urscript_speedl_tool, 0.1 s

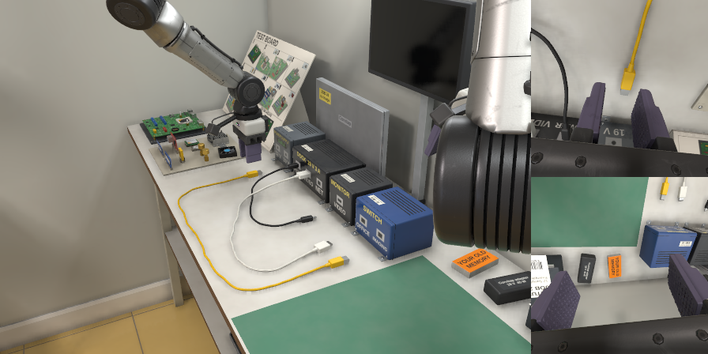R 273 330 658, -23 96 18, -62 -29 73, 94. L -64 533 1176, 0 100 0, -40 0 92, 31. Base. Camera 604, -2 45 89, 100 5 0

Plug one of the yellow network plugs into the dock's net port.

speedl(in_tool([0.000, 0.000, 0.000, 0.00, 0.00, 0.00]), a=5) # right
rq_move(0) # right
speedl(in_tool([0.004, 0.018, 0.005, 0.00, 0.00, 0.00]), a=5) # left
rq_move(172) # left
set_base([0.000, 0.000, 0.00])
